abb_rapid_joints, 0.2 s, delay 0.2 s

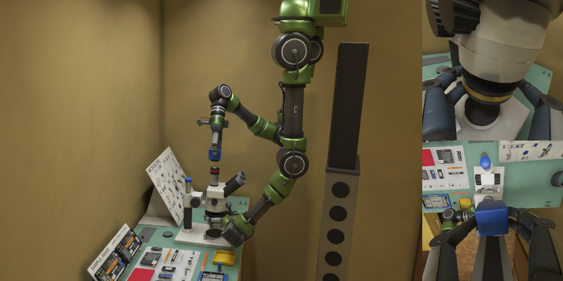R joints -34 7 121 37 -105 128, 384 62 1162, 3 0 -100, 22 -97 0, 44, tips 0 -31 145, 12 30 146, -12 30 146. L joints 18 -10 50 83 -92 -40, 363 77 884, 77 -62 -16, -61 -78 10, 71, tips 0 46 145, 12 -52 146, -12 -32 145. Torso joints 832. Base. Camera -105 1579 1591, 31 -92 -23, -95 -32 3
T_ROB_R: MoveAbsJ [-34.5,6.9,121.0,37.4,-105.5,128.4], vmax, fine, tool0;
T_ROB_R: g_MoveTo 44.1;
T_ROB_R: Set_thumb [0.0,-30.9,144.5];
T_ROB_R: Set_index [11.5,30.2,146.5];
T_ROB_R: Set_middle [-11.5,30.2,146.4];
T_ROB_L: MoveAbsJ [17.9,-10.4,50.4,82.9,-91.7,-39.9], vmax, fine, tool0;
T_ROB_L: g_MoveTo 71.0;
T_ROB_L: Set_thumb [0.0,46.0,145.1];
T_ROB_L: Set_index [11.5,-52.3,146.4];
T_ROB_L: Set_middle [-11.5,-31.9,145.4];
Set_torso [831.9];
Set_base [0.0,0.0,0.0];

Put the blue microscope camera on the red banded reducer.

T_ROB_R: MoveAbsJ [-36.1,6.8,118.6,37.2,-102.9,128.5], vmax, fine, tool0;
T_ROB_R: g_MoveTo 29.1;
T_ROB_R: Set_thumb [0.0,-9.1,138.4];
T_ROB_R: Set_index [11.5,12.3,141.5];
T_ROB_R: Set_middle [-11.5,12.4,141.5];
T_ROB_L: MoveAbsJ [18.0,-10.6,50.8,82.8,-91.6,-39.8], vmax, fine, tool0;
T_ROB_L: g_MoveTo 56.0;
T_ROB_L: Set_thumb [0.0,32.4,144.6];
T_ROB_L: Set_index [11.5,-29.1,145.4];
T_ROB_L: Set_middle [-11.5,-30.1,145.6];
